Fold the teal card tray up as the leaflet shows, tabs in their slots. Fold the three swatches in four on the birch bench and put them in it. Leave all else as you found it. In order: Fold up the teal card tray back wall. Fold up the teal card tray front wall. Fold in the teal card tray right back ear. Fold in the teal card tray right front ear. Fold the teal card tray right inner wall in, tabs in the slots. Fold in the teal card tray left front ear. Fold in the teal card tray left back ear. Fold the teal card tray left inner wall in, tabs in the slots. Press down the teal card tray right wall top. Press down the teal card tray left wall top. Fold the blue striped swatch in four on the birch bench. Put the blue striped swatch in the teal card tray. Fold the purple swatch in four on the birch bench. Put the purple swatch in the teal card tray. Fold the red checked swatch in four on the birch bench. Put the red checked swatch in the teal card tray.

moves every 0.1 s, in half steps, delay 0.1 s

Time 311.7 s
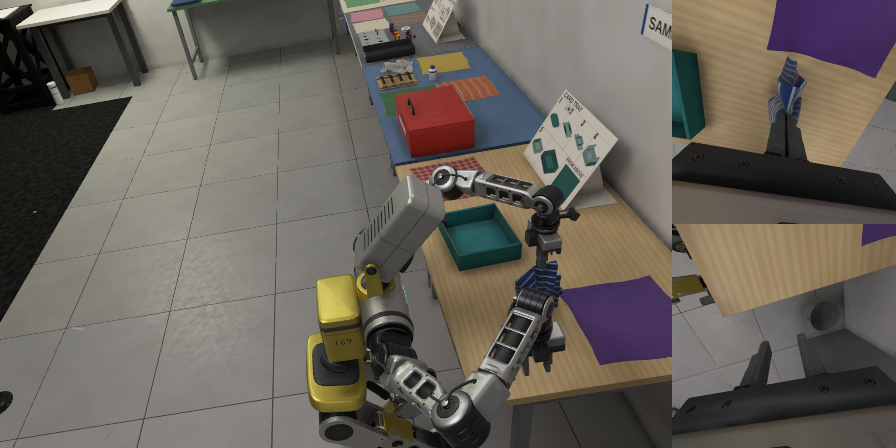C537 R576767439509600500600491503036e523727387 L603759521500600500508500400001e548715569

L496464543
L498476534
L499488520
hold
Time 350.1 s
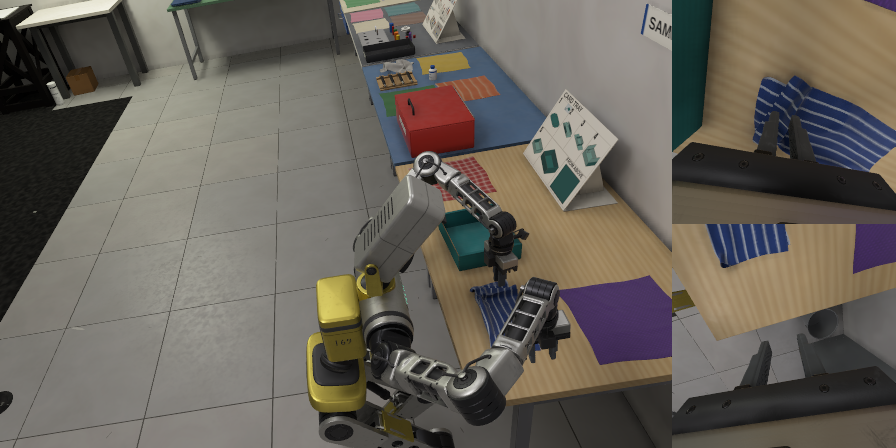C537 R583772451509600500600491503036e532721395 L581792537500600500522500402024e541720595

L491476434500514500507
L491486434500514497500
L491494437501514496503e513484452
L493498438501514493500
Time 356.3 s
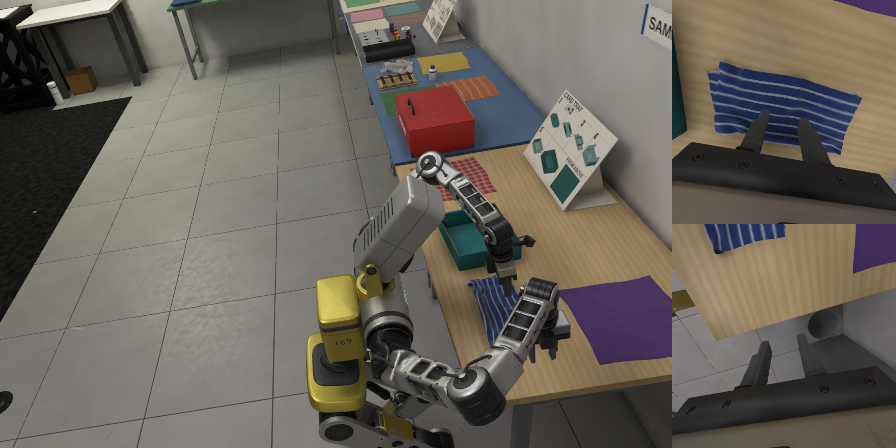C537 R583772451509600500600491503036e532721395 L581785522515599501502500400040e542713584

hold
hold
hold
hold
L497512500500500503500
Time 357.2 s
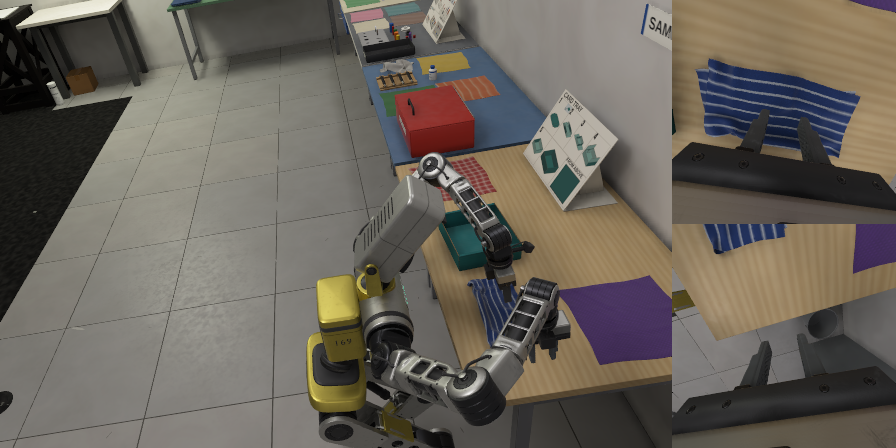C537 R583772451509600500600491503036e532721395 L580791521513599500502500400041e545717584

L493550502500498510500e515516494
L495540503499500507500
L498530503501500506500
L497522500
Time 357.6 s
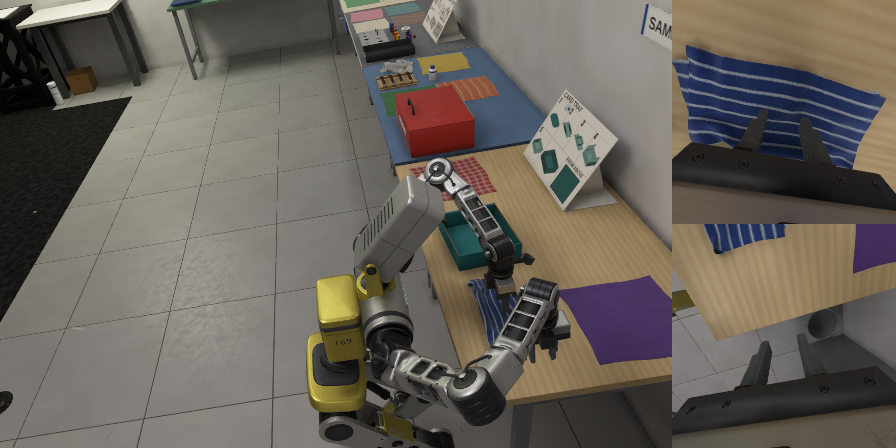C537 R583772451509600500600491503036e532721395 L579800522506600500503500400043e548720583

L497518500
L499514502
L502510501
L502504501500498500497
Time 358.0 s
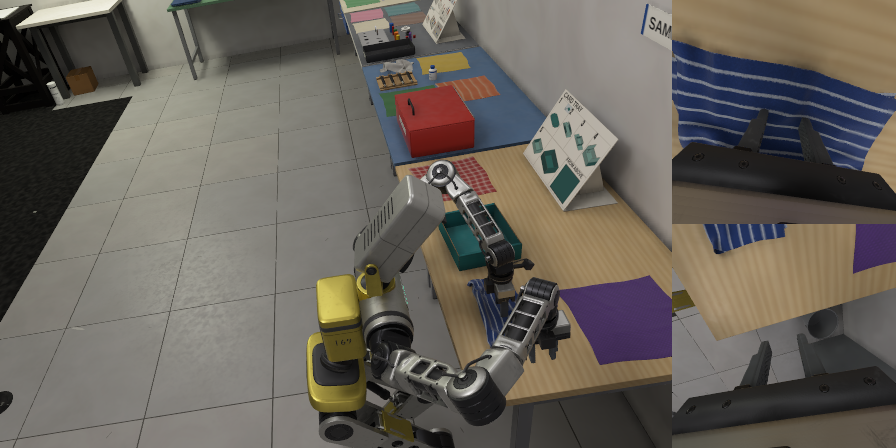C537 R583772451509600500600491503036e532721395 L579804522505600500503500400043e549721583

L502504501500498500496
L500504500500500500500
L500504500500500500497
hold
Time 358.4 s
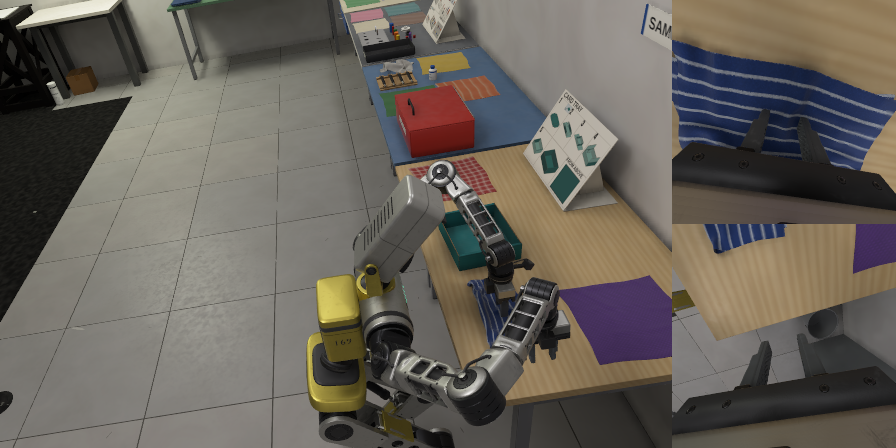C537 R583772451509600500600491503036e532721395 L579804522505600500503500400036e549721583

L502504501500500500493
hold
hold
L500504500500500500495
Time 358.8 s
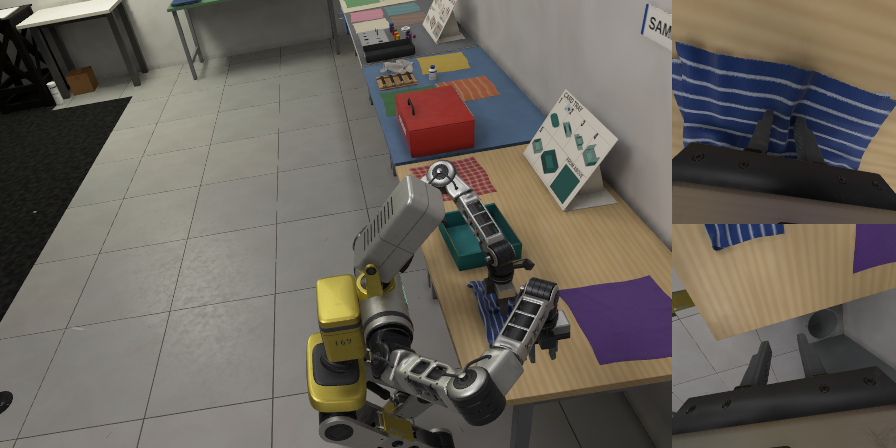C537 R583772451509600500600491503036e532721395 L579804522505600500503500400029e549721583

hold
L500504500500500500495
hold
L500504500500500500495
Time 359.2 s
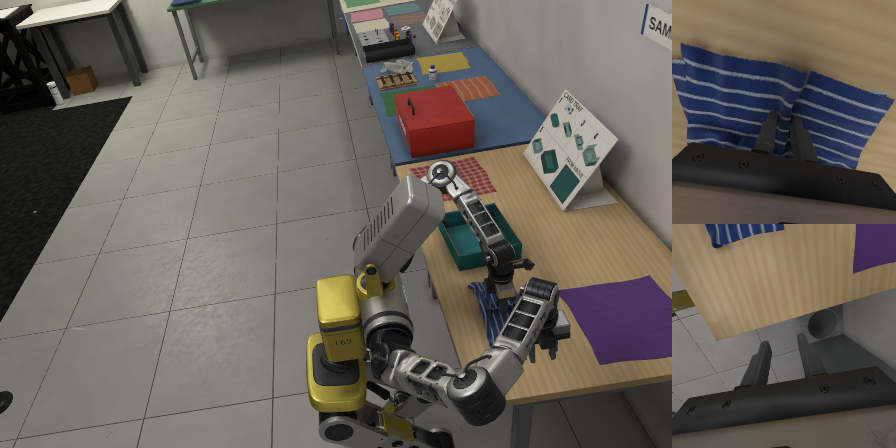C537 R583772451509600500600491503036e532721395 L579804522505600500503500400019e549721583

hold
L500504500500500500495
hold
L500504500500500500495
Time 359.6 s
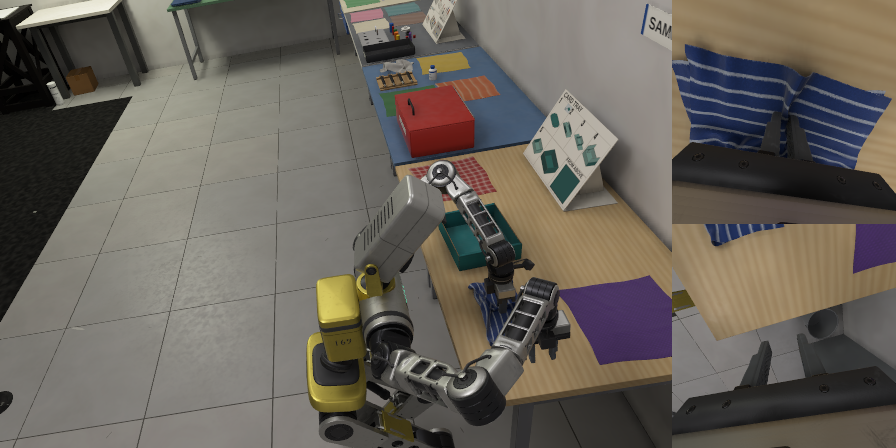C537 R583772451509600500600491503036e532721395 L579804522505600500503500400010e549721583

L500504500500500500495
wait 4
L500502500
L500498500
L500492500
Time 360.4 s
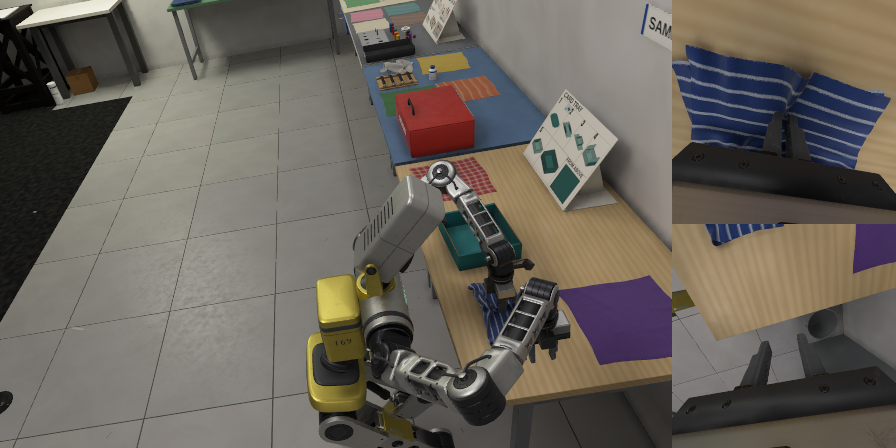C537 R583772451509600500600491503036e532721395 L579804522505600500503500400007e549721583

L502486501
L502478501
L500470500
L498464499
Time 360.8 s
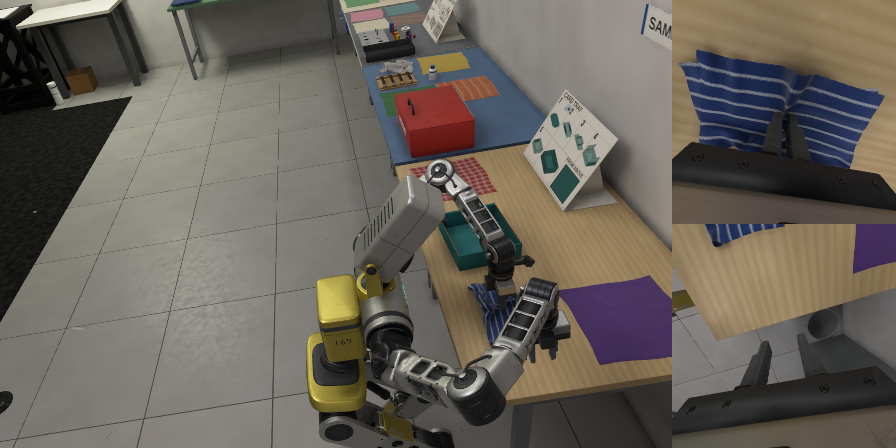C537 R583772451509600500600491503036e532721395 L579799522505600500503500400007e547720583

L500460500
L500460500
L500460500
L500458500
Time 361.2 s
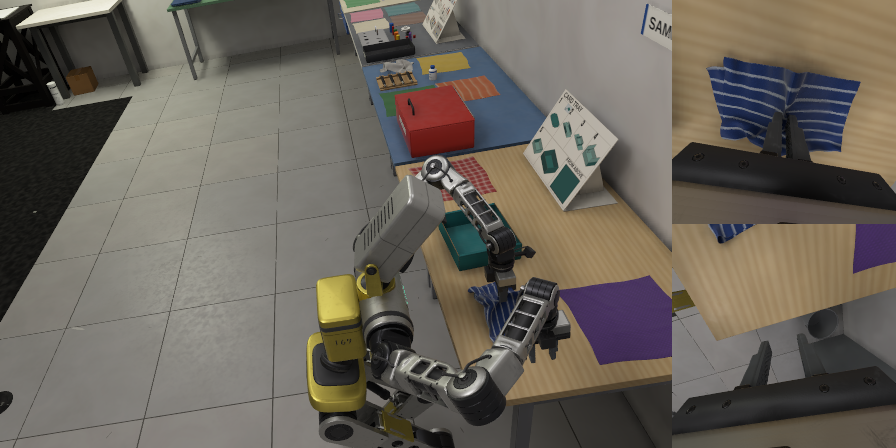C537 R583772451509600500600491503036e532721395 L579790522505600500503500400007e545717584

L500460500
L500466500
L500474500
L500484500
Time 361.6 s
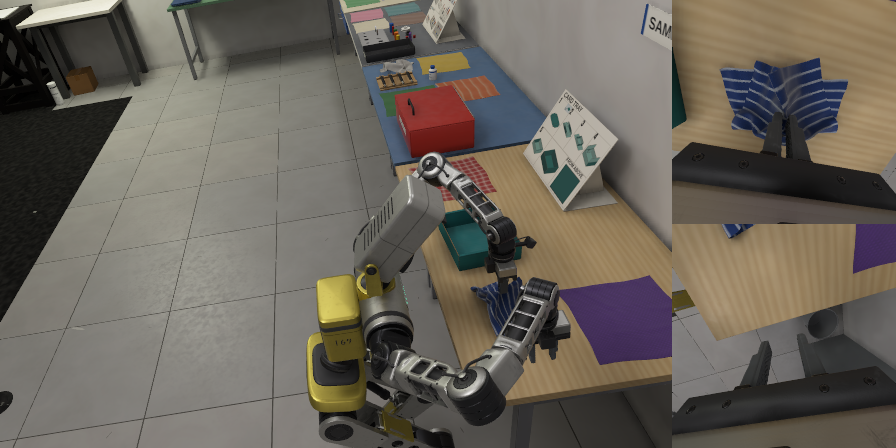C537 R583772451509600500600491503036e532721395 L579783522505600500503500400007e543715585

hold
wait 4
L501502498
hold
hold
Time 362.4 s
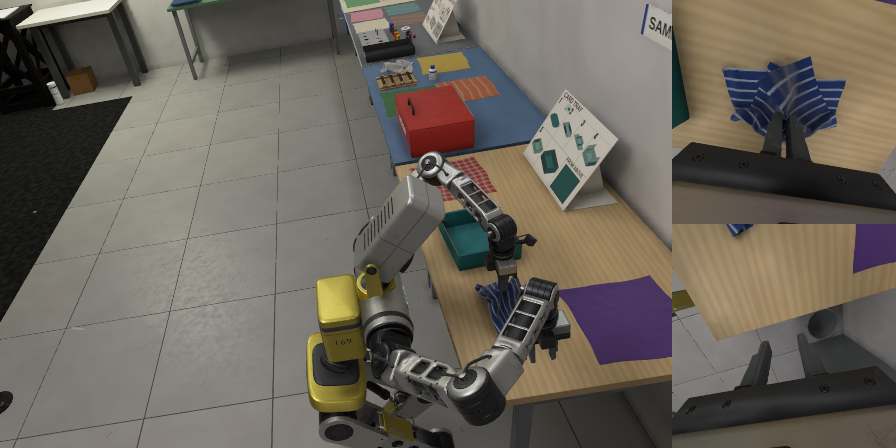C537 R583772451509600500600491503036e532721395 L579782522505600500503500400007e543714585

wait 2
L499508502
L497516500
L493526499
L488534498
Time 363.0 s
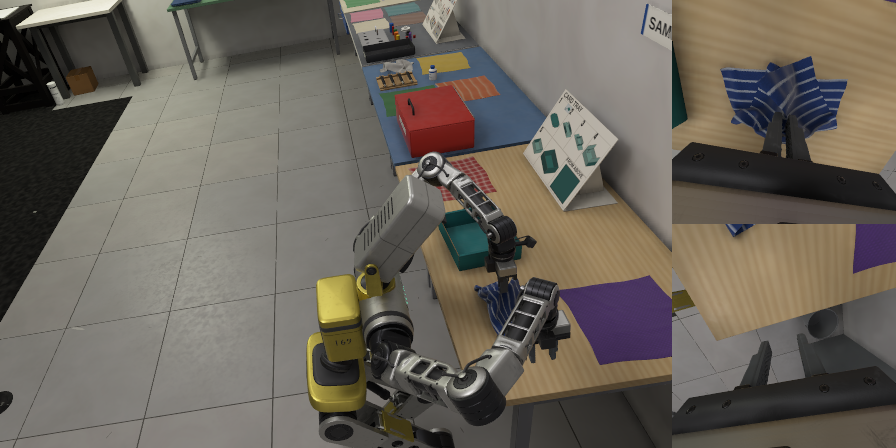C537 R583772451509600500600491503036e532721395 L579784522505600500503500400007e544715585

L490536500e505504497
L494536501
L500536500
L504536501
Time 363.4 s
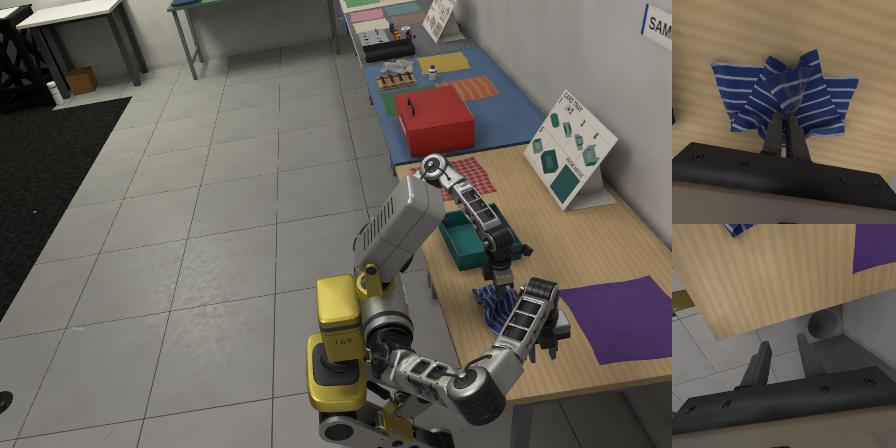C537 R583772451509600500600491503036e532721395 L577792522505600500503500400007e545717584

L507534501
L507532501
L507530501
L506526499
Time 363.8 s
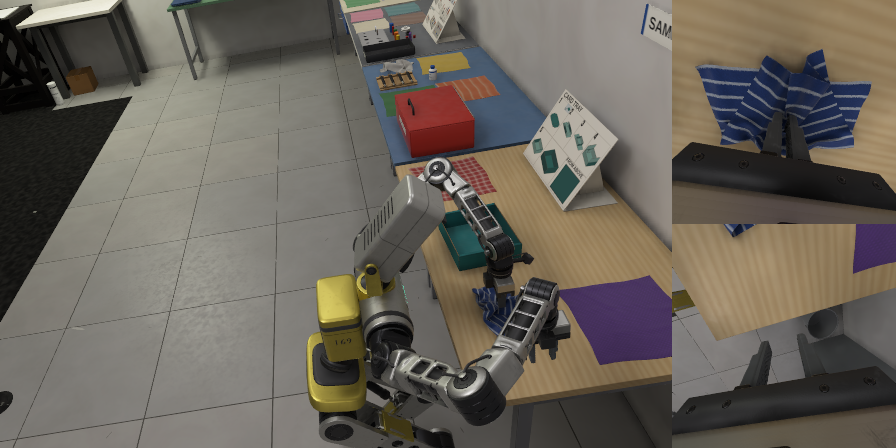C537 R583772451509600500600491503036e532721395 L578800522505600500503500400007e548720583

L503514500
hold
hold
hold
hold
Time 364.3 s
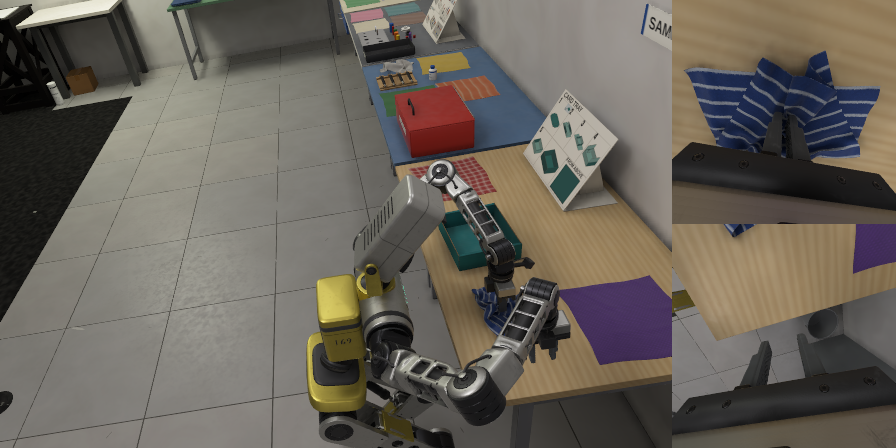C537 R583772451509600500600491503036e532721395 L579802522505600500503500400007e548721583

L500500500500500500523
hold
hold
hold
L500494500500500500504
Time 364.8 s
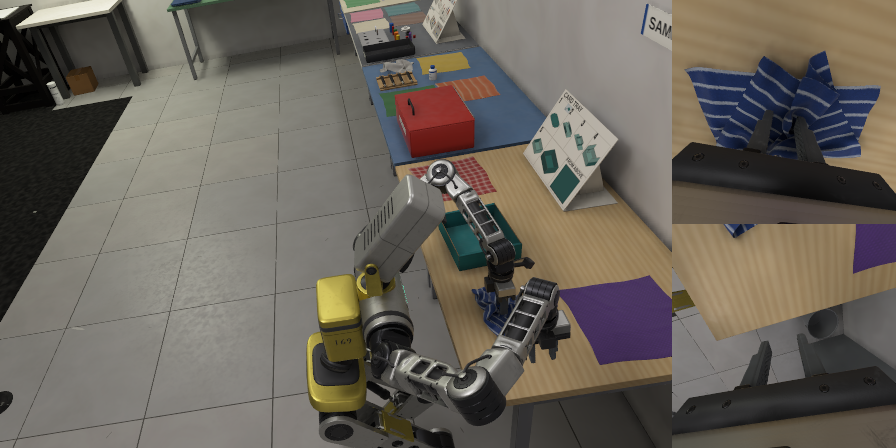C537 R583772451509600500600491503036e532721395 L579802522505600500503500400030e548721583

L500480500
L503464502
L507450508
L507452513500504500500
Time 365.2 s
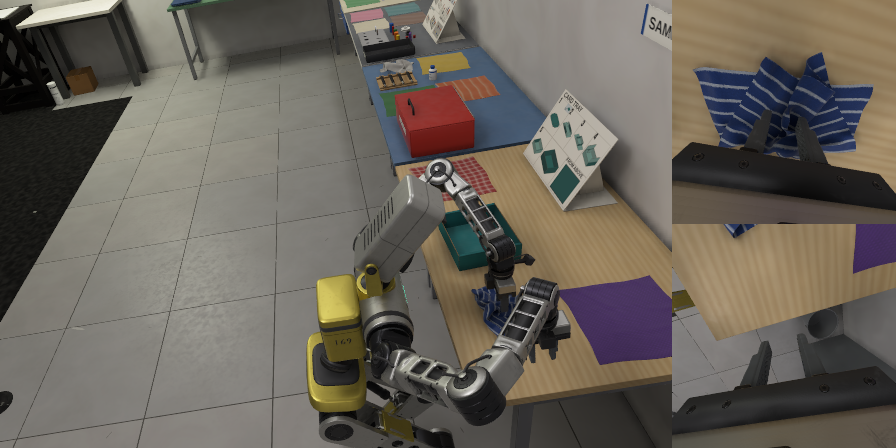C537 R583772451509600500600491503036e532721395 L579797522505600500503500400034e546719584

L505468517500512500500
L504482521497520500500
L503484528496528499500
R502502507 L504484534496534499500
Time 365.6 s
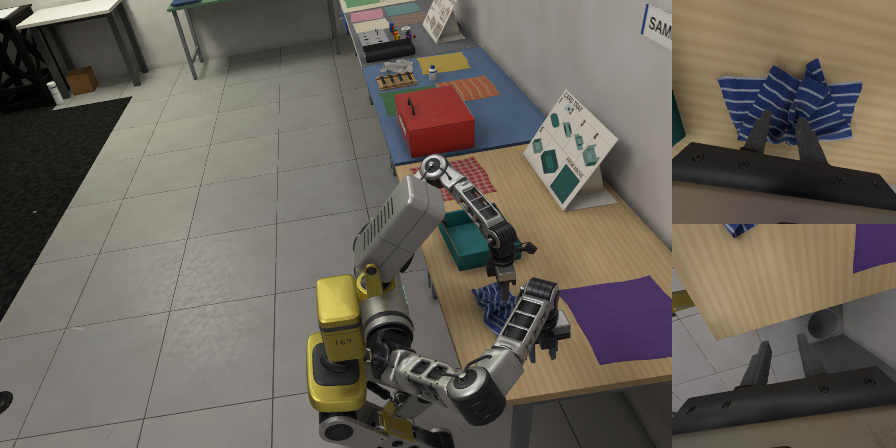C537 R583772451509600500600491503036e532721395 L580790527505600498492498400034e543719591

R506504518503498502500 L504486534496536499500
R509508533505496504500 L505490532496538499500e484512536
R513512548508494503500 L505490529496538499500e484512533
R515516555509494505497 L503492528496536499500e486514530
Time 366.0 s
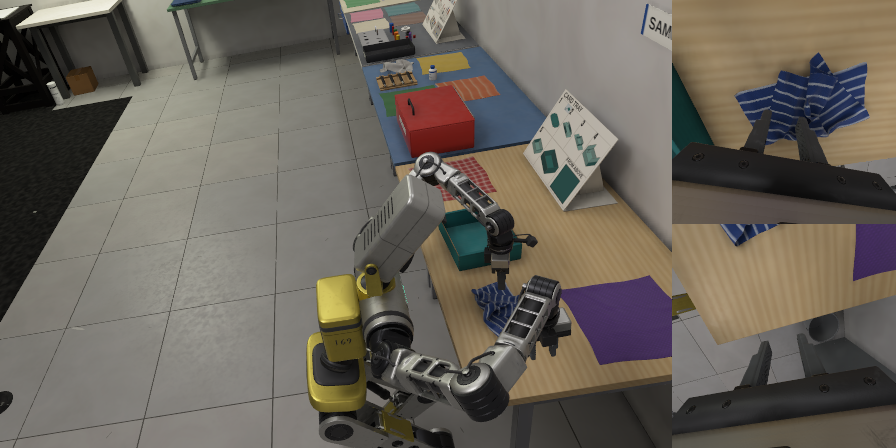C537 R585773456507600503600493505036e536720399 L581787534505600493464495407034e540722599

R514518557511494506500 L503494525496536499500
R514518557511494506500 L504496521496536499497
R512520556509494507500 L503498518494536498500
R511522557511494506500e529502534 L503500515495536496500
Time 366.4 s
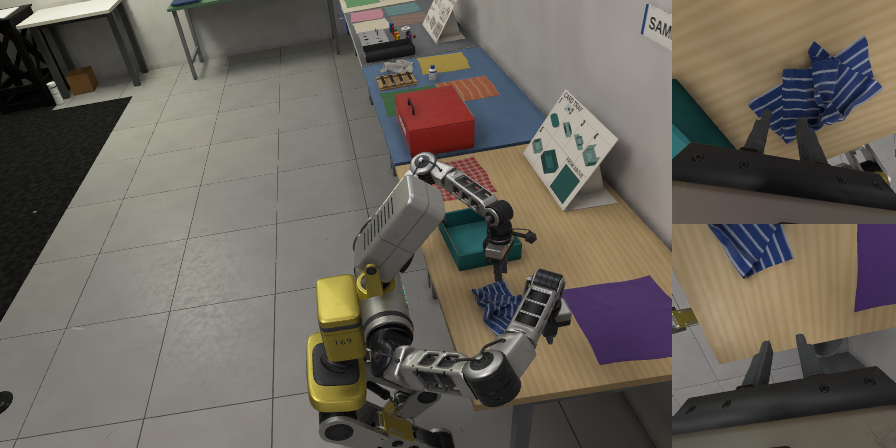C537 R588777469502599510600497509033e544721406 L582786539503599488440492420031e538726605

R509522556509494505500 L503504515498538496500
R509522553508494503500 L503504512499538494500
R509524553506494502500 L503508512499536494500
R504526552504494501500 L503512512499536494500
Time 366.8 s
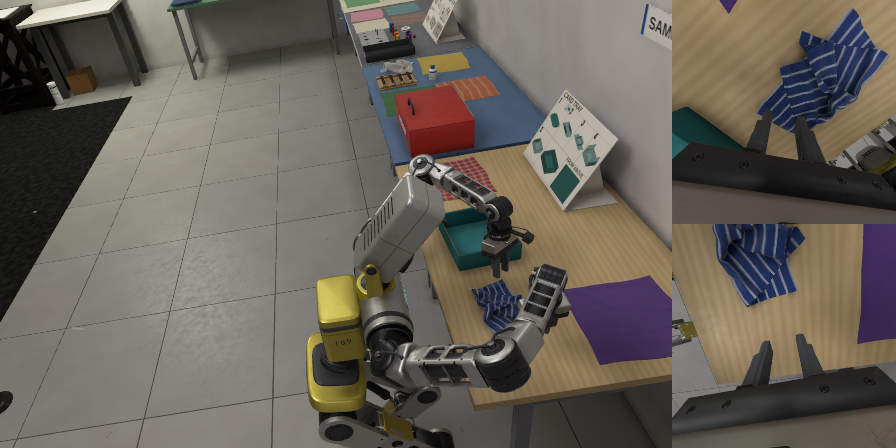C537 R590782481497599516599500514033e551722414 L583786542503599485420494441031e537730608

R504528552 L504516511499536494500
R506530551500496500500 L504518508499536494500e498510509
R507532549 L503520505499536494500
R504530544501496498500 L502520504499532494500
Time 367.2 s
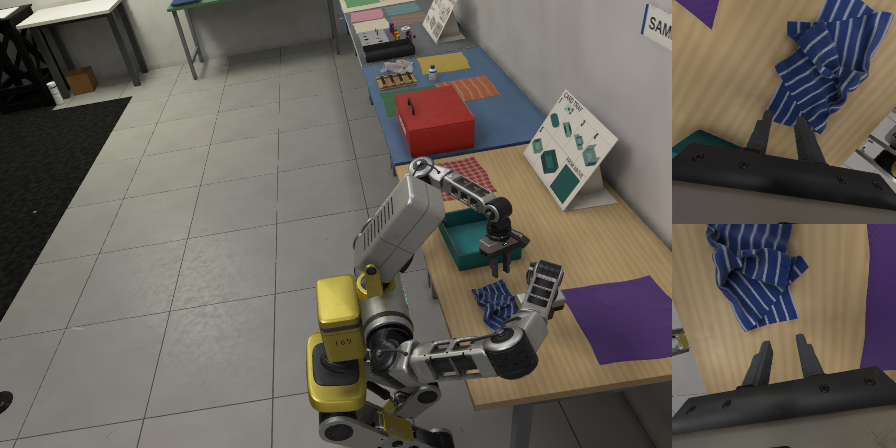C537 R591788492496599517599501517033e557724423 L583790544503599484406497465031e537733610

R501524534 L500518503498526496500
R503514522501498498500 L502510501500516497500
R500506510
R499502502 L500500500500502500500
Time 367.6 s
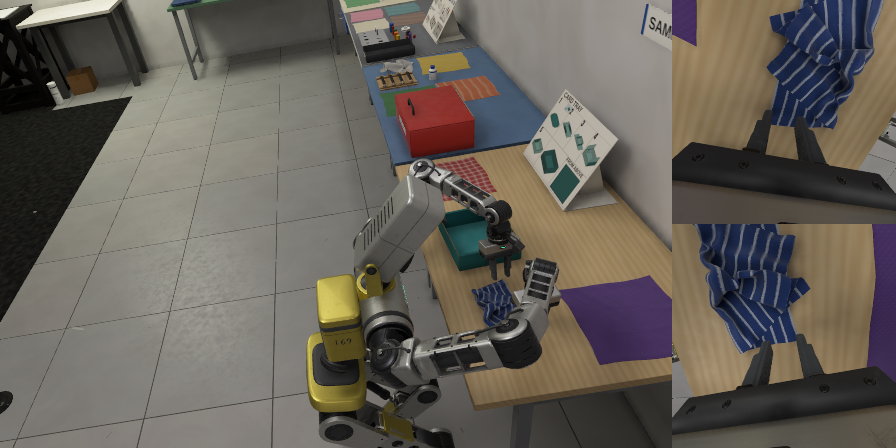C537 R591793499497598517598500519033e559725427 L584793545503599483402500481031e537735610

hold
hold
R500512503497494500500 L500512503503500500503
R498524506496490499500 L498524506
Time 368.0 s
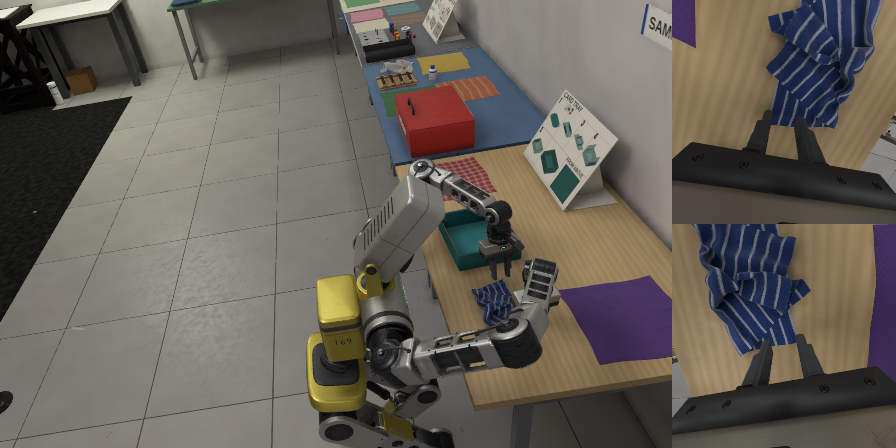C537 R591793499497598517598500519033e559726428 L584793545503599483402500481032e537735610

R499534504497492500500e507506513 L499534504
R500538503 L500536503
R500534500 L500534500
R500526500 L500526500
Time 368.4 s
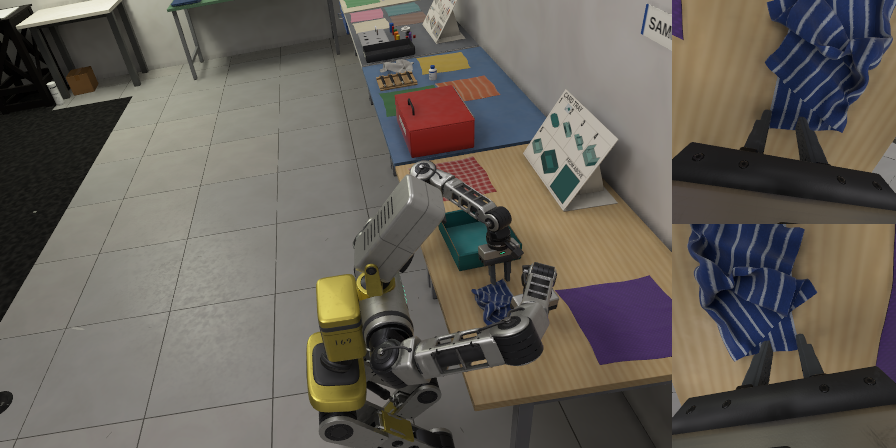C537 R591801500496599515597500524033e561728430 L583801546503599484402500482034e538738611

R500516500 L498516499
R500510500 L500510500
hold
hold
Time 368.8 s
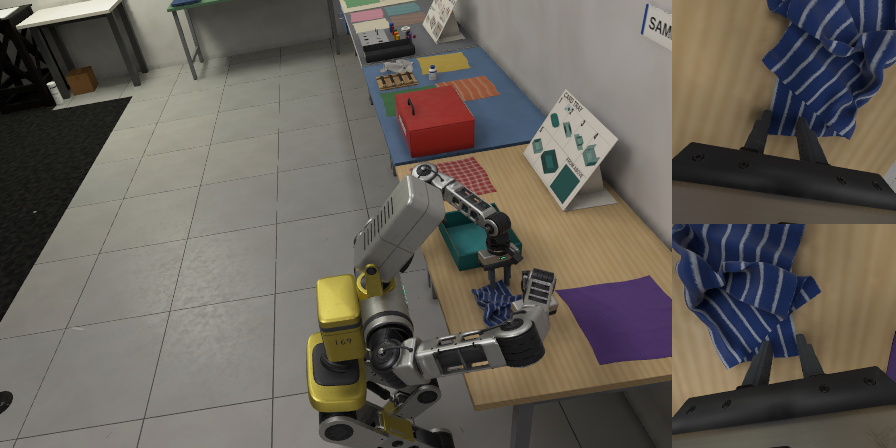C537 R591804500496599515597500524033e561729430 L583803546503599484402500482034e538739611

R500502500500500500496 L500504500502500501494
hold
hold
hold
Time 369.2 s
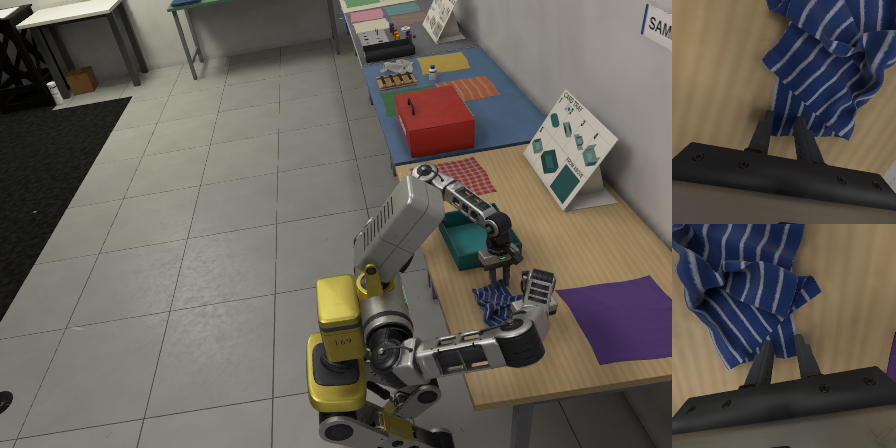C537 R591804500496599515597500524029e561729430 L583804546503599485402500482028e539739611

R500502500500500500494 L500504500500500500495
hold
hold
hold
R501502498500500500496 L500504500500500500495
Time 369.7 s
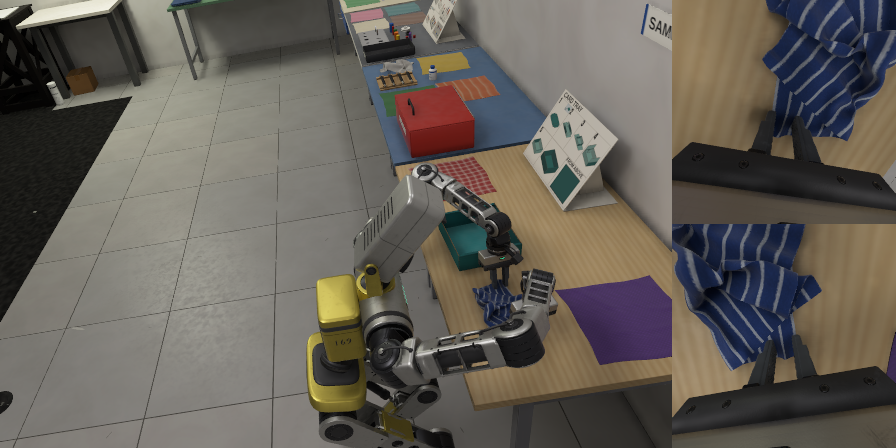C537 R591804500496599515597500524023e561729430 L583804546503599485402500482023e539739611

hold
hold
hold
R500502500500500500494 L500504500500500500495
hold
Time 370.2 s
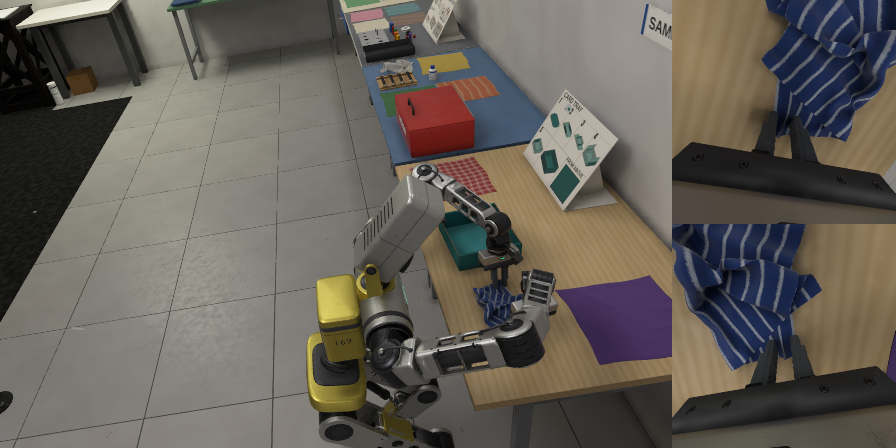C537 R591804499496599516597500524013e561729429 L583804546503599485402500482014e539739611

hold
hold
R500502500500500500493 L500504500500500500493
R500502500500500500493 L500504500500500500493
R502502501500500500495 L500504500499500502495
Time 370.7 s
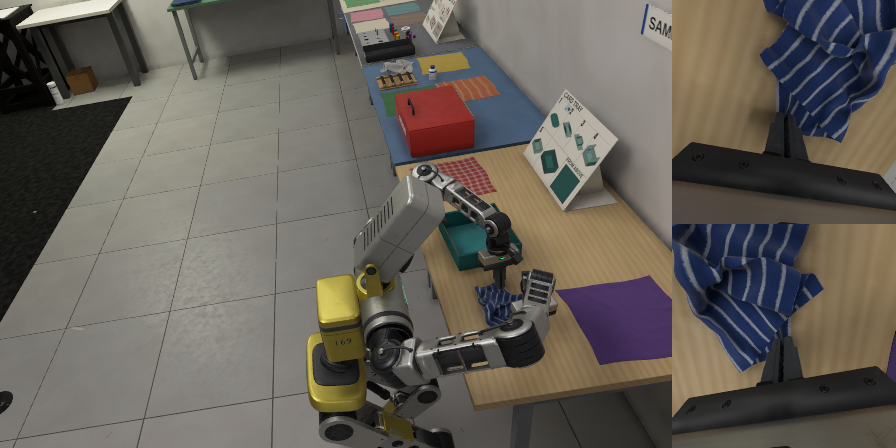C537 R591804499496599516597500524002e561729429 L583804546503599485402501482004e539739611

hold
hold
hold
R501492496497508500500 L500496503503502500500
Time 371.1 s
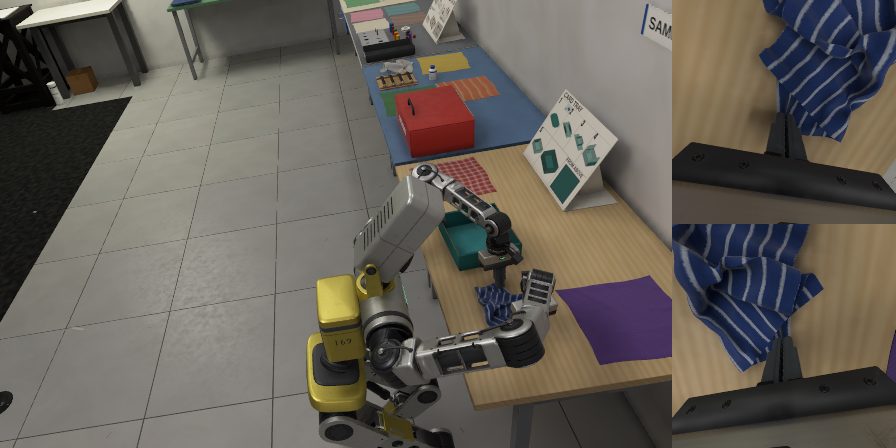C537 R591804500496599515597500524002e561729429 L583804546503599485402500482002e539739611

R503480490497516500500 L500484503503504500500
R505468484496512499500 L502468501504504501500
R507460478494504498500 L502458501506502502500
R508458473493502499500 L503458502506500502500e500472487
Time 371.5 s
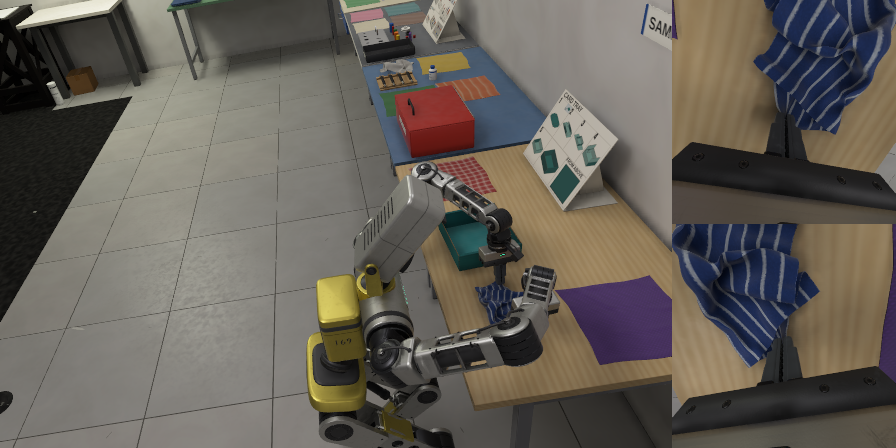C537 R592798496498599512599500517002e559725428 L584798546502599488401500484002e539736610

R508458471493502499500 L506458502507500501500
R510458472 L508460499507502501500
R510458475496500499500 L508460496506502502500
R508456481493502499500 L508456496504500501500
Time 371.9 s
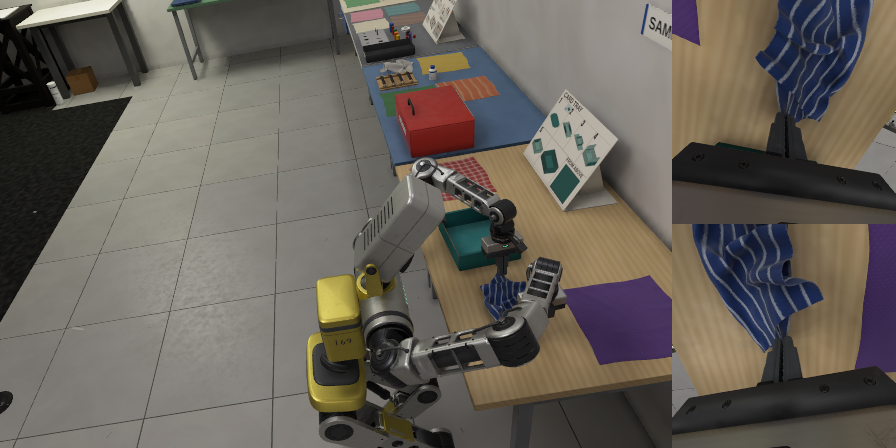C537 R594788490499600508599500516002e556722425 L585788546501600493401500485002e539731606

R504454488 L505454497504500498500
R503452492497500498500 L505452497504502498500
R505450491498500496500e485476503 L505450497504502498500
R503450492498502496500 L505448497502502497500
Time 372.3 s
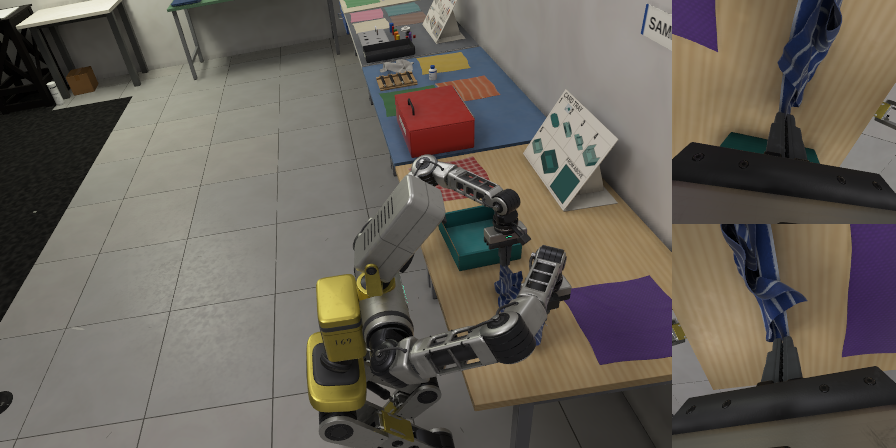C537 R595777488501600506599498515002e553717426 L586778545502600495401501485002e539727603

R502448494498502496500 L505448497502500497500
R504448495498502496500 L505448497502500497500
R502448494498502496500 L504448498504502495500e493474487
R501448496499502494500 L504448498502502494500e490474487
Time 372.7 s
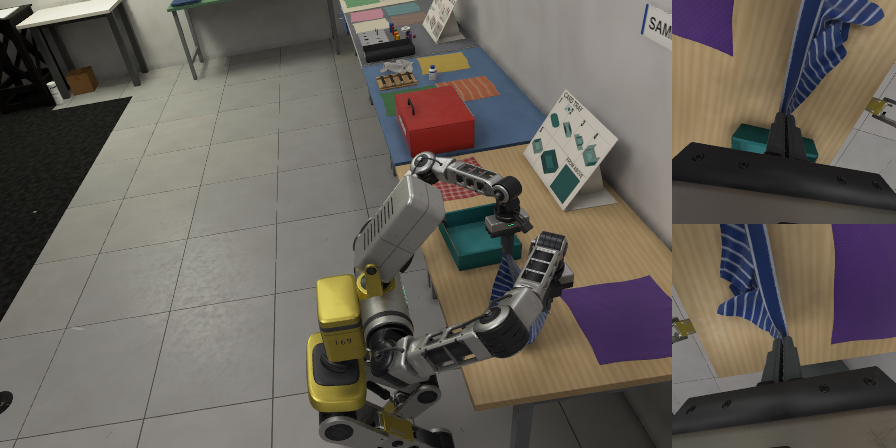C537 R596766486504600504599496513002e550713426 L587766545505600497401505486002e538722600

R501448496499500494500 L504450498501502496500e492478488
R502450497499502494500 L505450497501502496500
R504450495499502494500 L507448498501502493500
R502448494501502493500 L504448498501500493500
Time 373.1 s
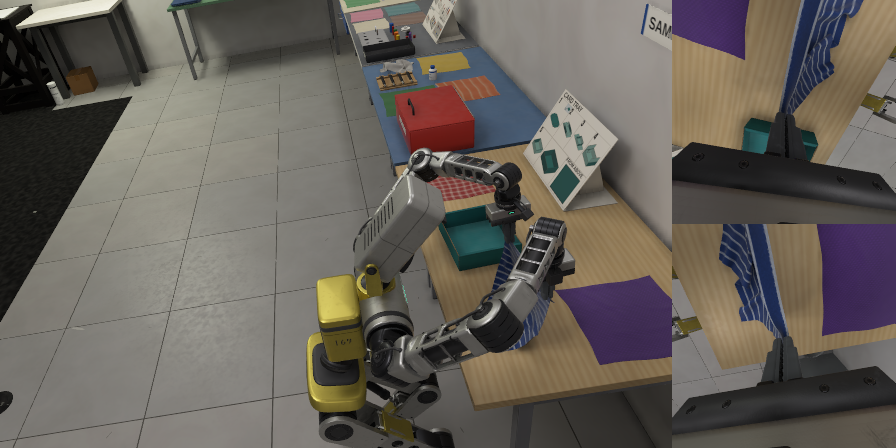C537 R596754486508600504599491513002e548710427 L588755544509600498401509488002e537717598

R502448497501502493500 L504450498502500494500
R504450498501502493500 L506450499501502493500
R506452499501500493500e484480510 L507450501502502491500
R509450502500500490500 L509450502502500491500
